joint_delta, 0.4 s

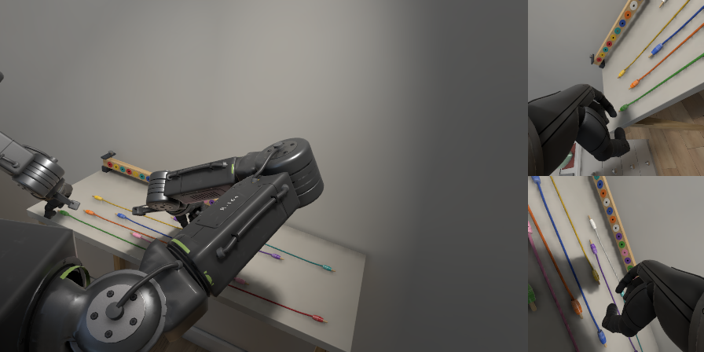R joints 115 39 -132 120 52 -70 85, 510 -205 72, 1 -33 -95, 100 1 0, 10, tips 14 24 90, 14 56 92, 5 37 62, -8 34 56, -18 33 50. L joints 121 22 -136 119 60 -67 98, 497 134 72, 0 33 -94, -100 -1 0, 10, tips 14 -23 90, 15 -55 92, 5 -36 62, -8 -34 56, -18 -33 50. Torso joints 639. Base. Camera -167 -320 647, 87 -6 -50, 3 -99 16

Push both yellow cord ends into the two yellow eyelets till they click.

R500502499500499501499501t500500501i500500500m501500500r500500500l500500500 L500498501499502499500501t500500500i500500500m500500500r500500500l501500500 B563582411
